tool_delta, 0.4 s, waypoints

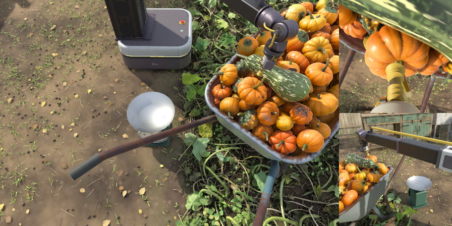R 338 712 599, -18 97 -17, 97 14 -20, 40. Camera 1393, -3 86 51, 100 4 0

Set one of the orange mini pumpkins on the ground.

R500499535500501477460
